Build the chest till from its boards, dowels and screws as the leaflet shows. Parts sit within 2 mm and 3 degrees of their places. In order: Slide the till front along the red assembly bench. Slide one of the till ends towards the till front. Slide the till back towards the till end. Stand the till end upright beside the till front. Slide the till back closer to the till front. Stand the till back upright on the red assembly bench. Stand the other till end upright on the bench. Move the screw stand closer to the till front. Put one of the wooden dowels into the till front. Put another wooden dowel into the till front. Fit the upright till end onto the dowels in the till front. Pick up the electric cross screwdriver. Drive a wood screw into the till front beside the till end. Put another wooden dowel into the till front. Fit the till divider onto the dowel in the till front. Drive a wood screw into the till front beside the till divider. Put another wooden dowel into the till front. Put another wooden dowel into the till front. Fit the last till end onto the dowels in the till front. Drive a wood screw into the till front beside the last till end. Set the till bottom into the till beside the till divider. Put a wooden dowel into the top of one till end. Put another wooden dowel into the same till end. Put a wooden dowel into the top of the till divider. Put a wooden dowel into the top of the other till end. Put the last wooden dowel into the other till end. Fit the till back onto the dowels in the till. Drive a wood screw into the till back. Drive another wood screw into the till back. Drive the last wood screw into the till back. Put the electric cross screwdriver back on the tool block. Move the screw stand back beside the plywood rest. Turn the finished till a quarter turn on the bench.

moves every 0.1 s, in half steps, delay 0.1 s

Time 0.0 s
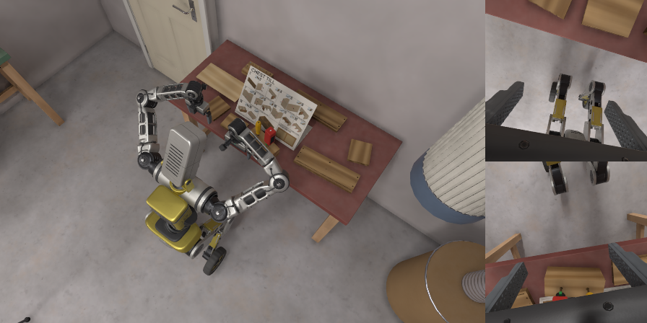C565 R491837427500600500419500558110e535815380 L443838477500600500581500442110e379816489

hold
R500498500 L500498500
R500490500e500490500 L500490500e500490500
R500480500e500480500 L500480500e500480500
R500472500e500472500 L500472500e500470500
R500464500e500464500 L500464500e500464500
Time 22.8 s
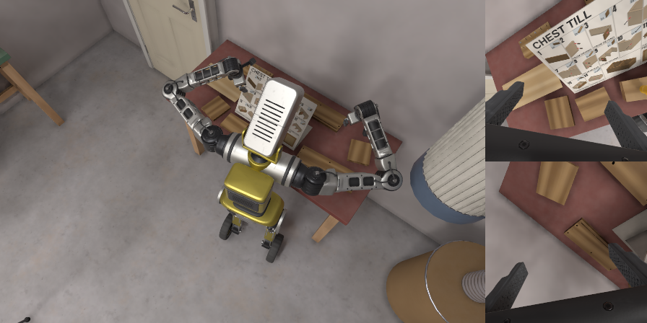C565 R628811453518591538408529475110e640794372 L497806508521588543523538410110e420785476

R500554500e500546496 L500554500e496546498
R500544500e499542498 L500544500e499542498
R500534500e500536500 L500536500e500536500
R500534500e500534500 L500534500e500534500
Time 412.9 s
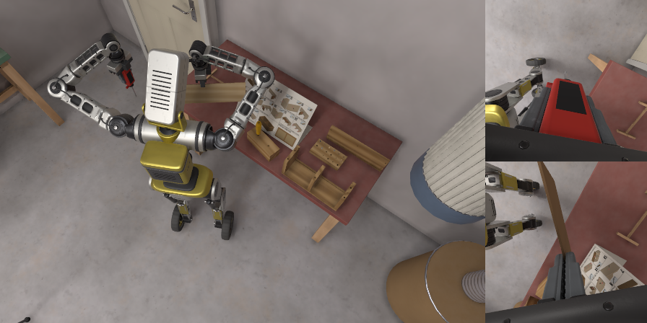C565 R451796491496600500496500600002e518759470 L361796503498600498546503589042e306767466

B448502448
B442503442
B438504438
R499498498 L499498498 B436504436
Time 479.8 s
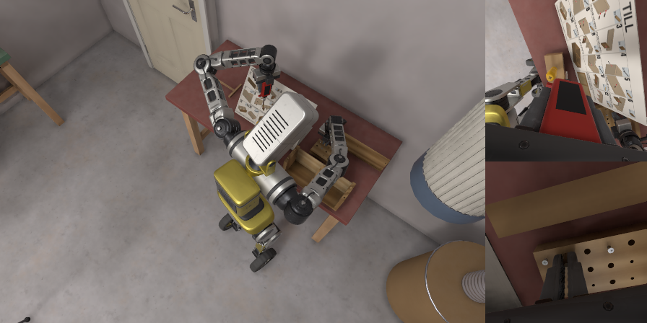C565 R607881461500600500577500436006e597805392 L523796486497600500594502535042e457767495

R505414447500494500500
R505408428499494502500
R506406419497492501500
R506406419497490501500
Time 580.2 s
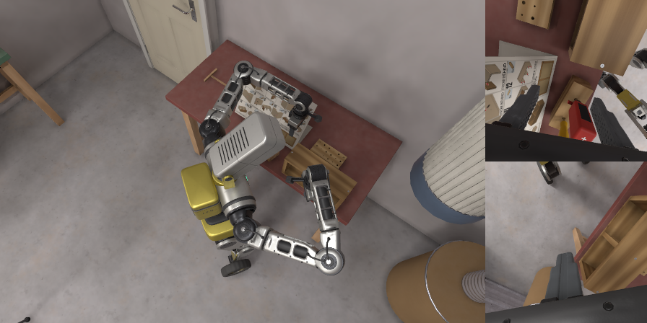C565 R561809361500600500489500599000e568768291 L563830451499600500443500418070e503772487

L514528501500496498500
L504510501
hold
hold
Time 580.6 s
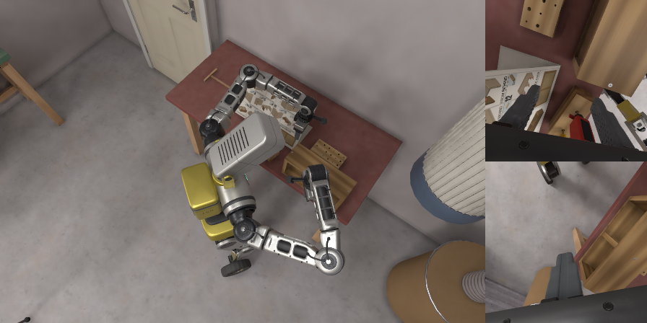C565 R561809361500600500489500599000e568768291 L566835451500600501445500416070e504774487

B505500496
B517500486
B532499474
B542499466
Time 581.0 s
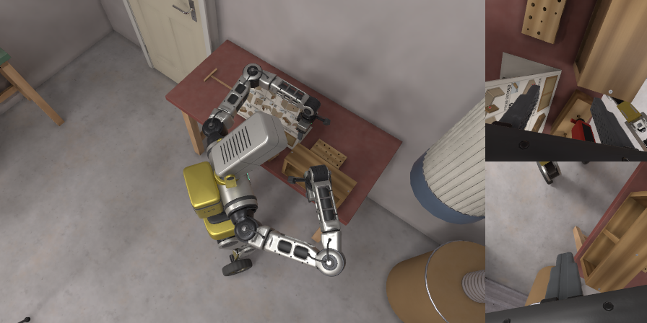C565 R567808359500600500493500600000e571768289 L575834449501600501442501419070e516774488

L506502499 B543499466
B535499472
L496498499 B519499484
hold
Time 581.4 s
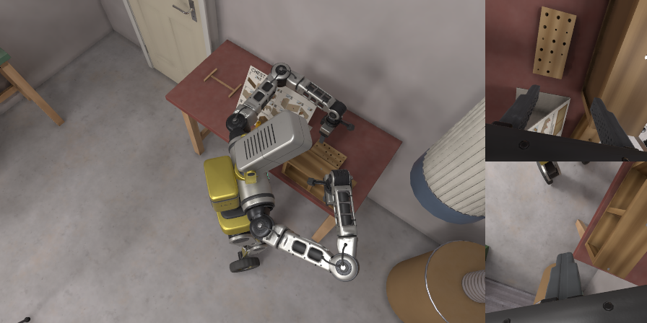C565 R582809356500600500501500600000e578768286 L597835445500600501436500424070e538774488

hold
L496498502
hold
hold
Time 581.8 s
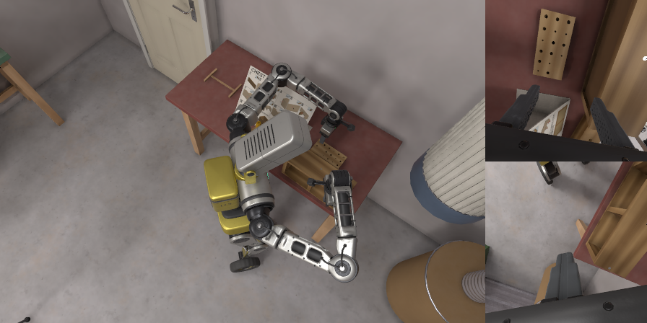C565 R581809356500600500501500600000e579768285 L596835444500600501435501424070e539774488

hold
L500504500500500500540
L508524503
L520550504
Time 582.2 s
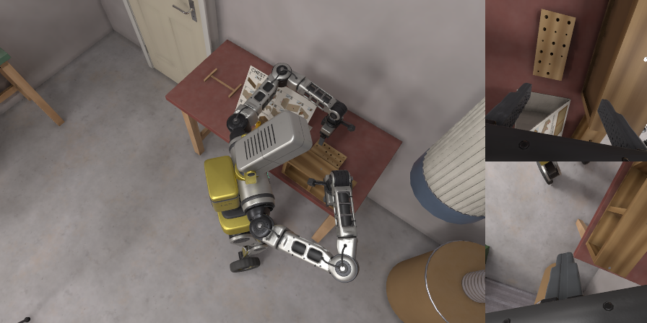C565 R581809356500600500501500600000e579768285 L597837445500600501435501424110e540775487

L533584508
L543612509
L547624510e536558470
L545620509e535556464
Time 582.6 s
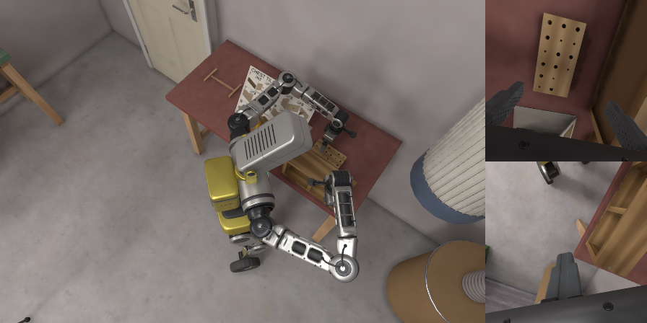C565 R581809356500600500501500600000e579768285 L606859447500600500435500424110e547786482

L535596508e528548467
L523564507
L514532504
hold
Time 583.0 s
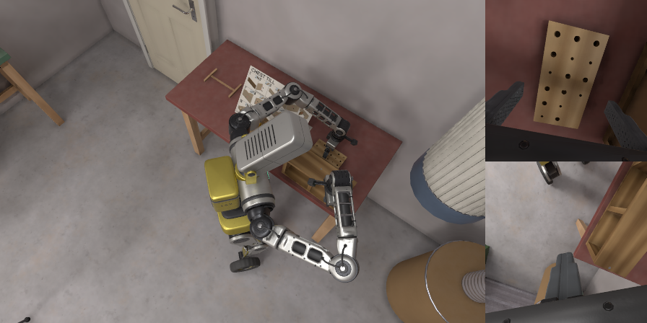C565 R581809356500600500501500600000e579768285 L611874448500600500435500424110e551793477

hold
hold
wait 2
L498512500
L498526498
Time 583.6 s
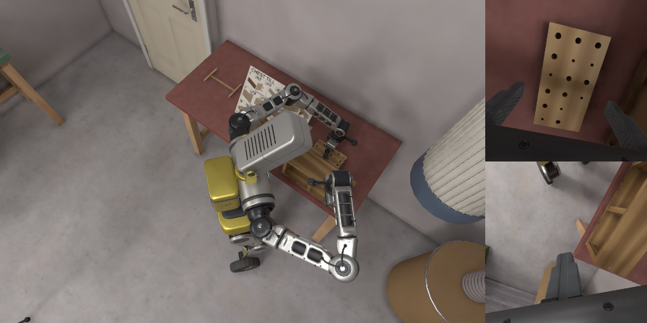C565 R581809356500600500501500600000e579768285 L612875448500600501435501424110e551794477

L498542498
L498550500
L498550500
L498542500
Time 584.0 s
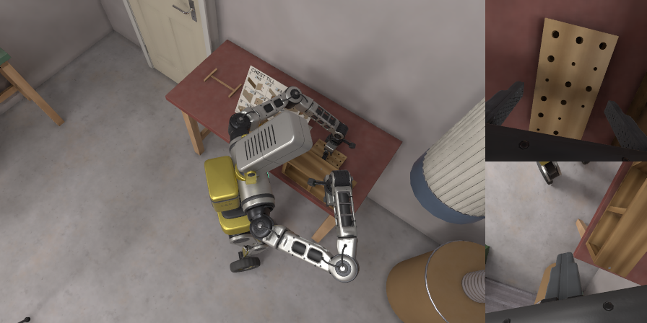C565 R581809356500600500501500600000e579768285 L611885448500600501435500424110e552801474

L498534500
L498526500
L500516500
L500508500
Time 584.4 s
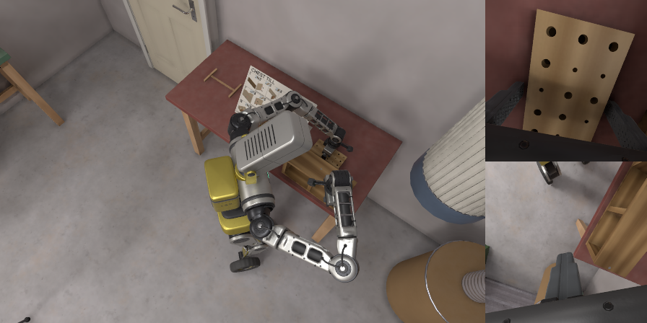C565 R581809356500600500501500600000e579768285 L611892448500600501435500424110e552804473

hold
hold
L500500500500500500460
L500500500500500500460
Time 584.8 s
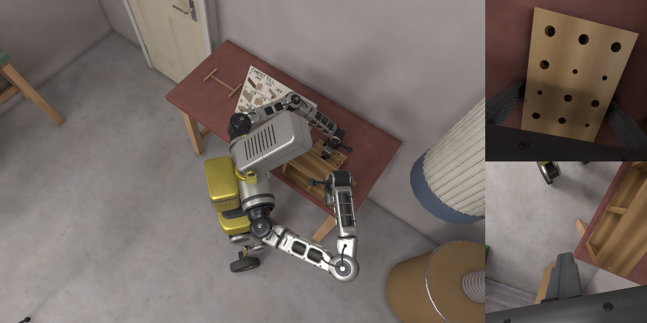C565 R581809356500600500501500600000e579768285 L611892448500600501435500424110e552804473

L500500500500500500460
L500500500500500500490
L500498500500500500490
L500494500500500500490
L500486500
L500470498e501476506
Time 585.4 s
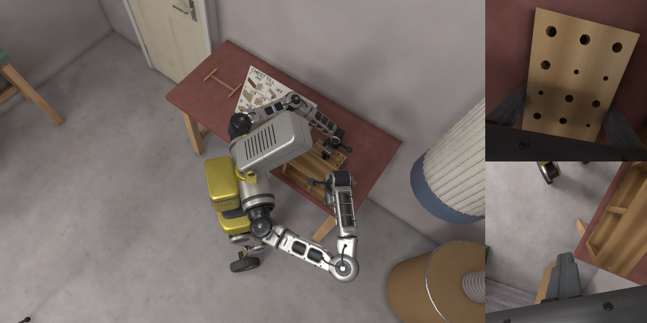C565 R581809356500600500501500600000e579768285 L611892448500600500435500424090e552804473

L500458498
L500450498
L500450500
L502458502
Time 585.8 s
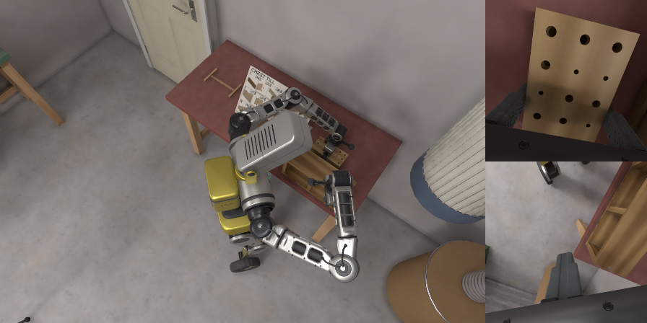C565 R581809356500600500501500600000e579768285 L611883447500600500435500424090e552799475

L502474502
L502486500
hold
hold
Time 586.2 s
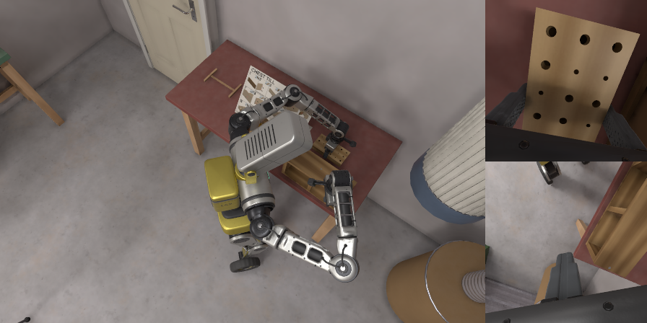C565 R581809356500600500501500600000e579768285 L611878448500600500435500424090e551796477

hold
hold
hold
L498500500
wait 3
L498478500
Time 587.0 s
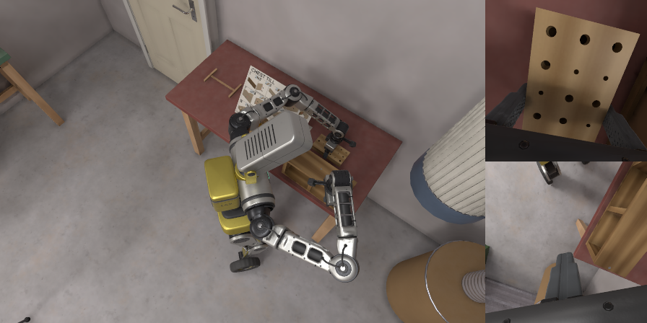C565 R581809356500600500501500600000e579768285 L611878448500600500435500424090e551796477

L494454499
L488422497e487456521
L479398493e481442528
L475384491e477442525
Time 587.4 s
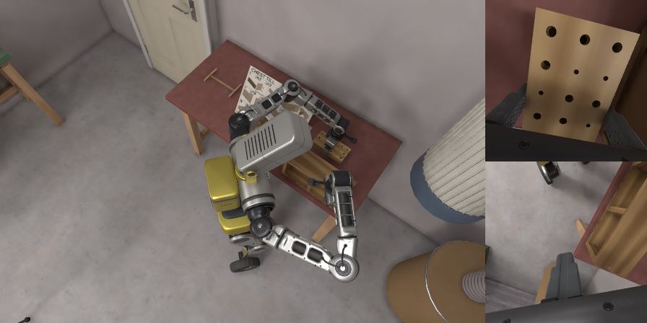C565 R581809356500600500501500600000e579768285 L609866447500600500435501424090e549791479

L475380489e478440519
L473376489e478444515
L471372486e476442511
L472374485e479442506
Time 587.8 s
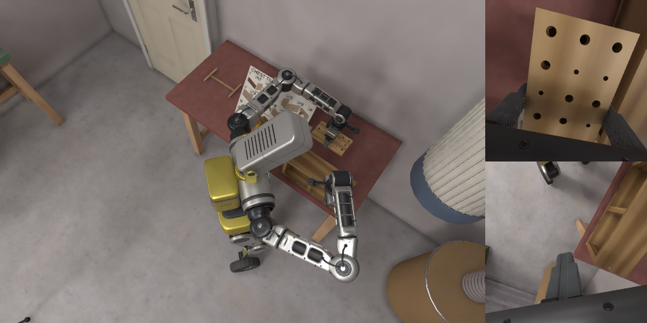C565 R581809356500600500501500600000e579768285 L602836445500600500435501424090e543775485

L472380483e482448502
L466392480e482452500
L455410474
L432442464
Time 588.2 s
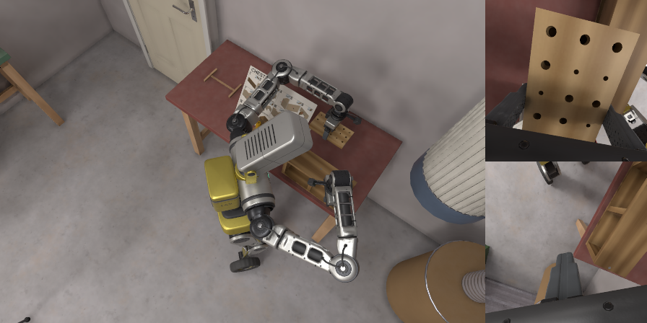C565 R581809356500600500501500600000e579768285 L594812440500600500435501424090e539764485

L411472453
L400490448
L402496448e476484511
L422500460e483484506
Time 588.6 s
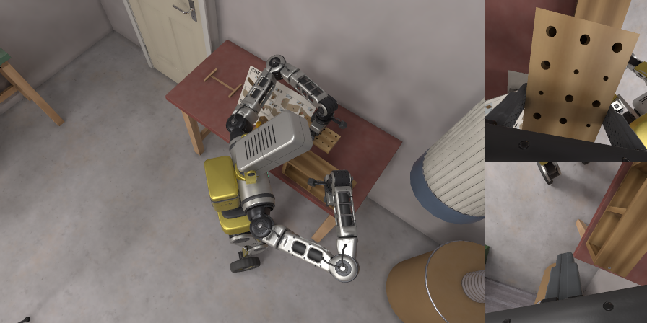C565 R581809356500600500501500600000e579768285 L573809429501600501435501424090e533761488

L447500473
L473500487
hold
hold
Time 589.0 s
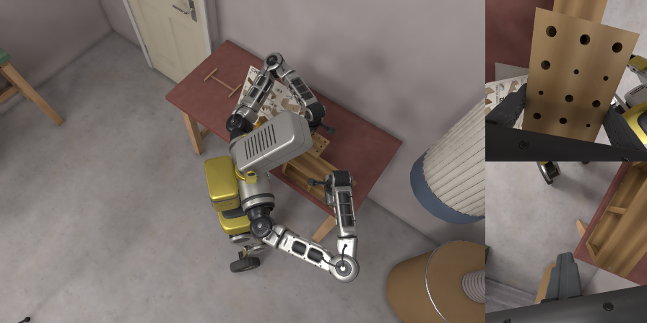C565 R581809356500600500501500600000e579768285 L566809426500600501435500424090e532760489

hold
hold
B500500498
B500500492
B500500482
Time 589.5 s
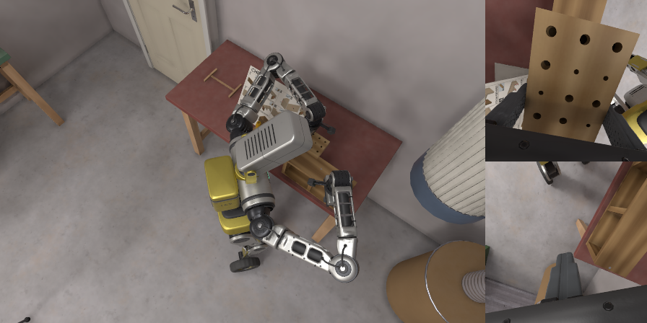C565 R581809355500600500502500600000e578768285 L567809426500600500435500424090e532760489

B500500473
R500500498 L500498498 B500500464
L500498498 B500500456
B500500448
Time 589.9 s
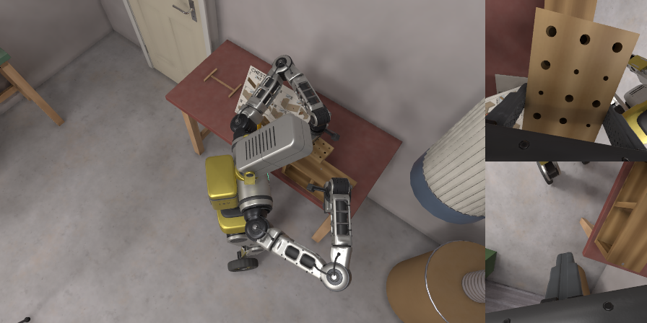C565 R579809347500600500511500599000e571768278 L571809418500600500428500430090e541760485

R498500498 B500500442
L500498498 B500500436
B500500431
B500500426
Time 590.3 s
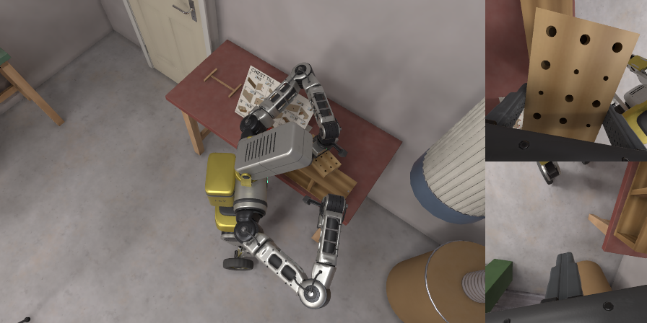C565 R571809329500600500532500595000e547768263 L579809400500600500415500448090e566760471

B500500423
B500500422
B500500422
B500500422
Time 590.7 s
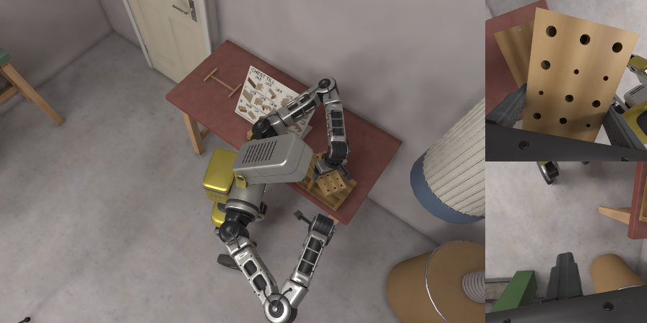C565 R558809312500600500554500584000e519768253 L583809379500600500405500470090e587760450

B500500423
B500500425
B500500429
R500500500 B500500434
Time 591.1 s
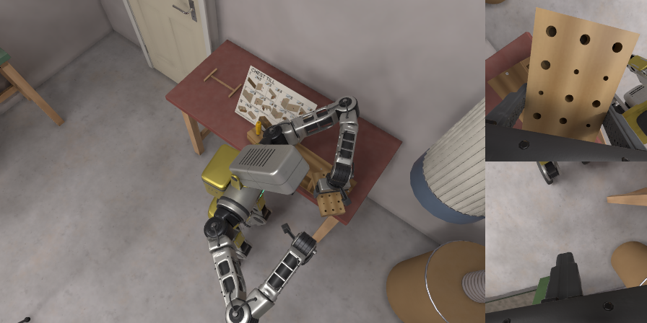C565 R542809298500600500572500569000e490768250 L582809358500600500400500492090e602760426

B500500440
B500500446
B500500454
B500500462
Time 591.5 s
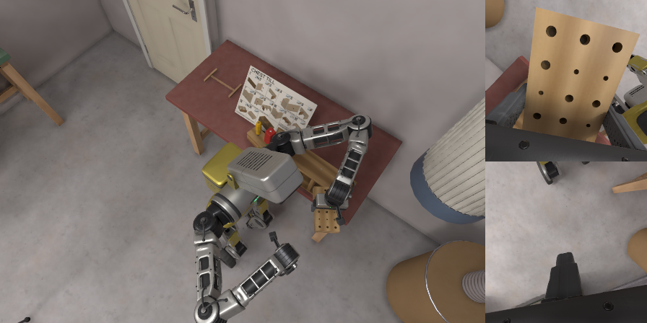C565 R530809291500600500582500557000e473768252 L578809344500600500400500508090e608760411

B500500470
L500498503 B500500478
R502500501 B500500488
B498500498
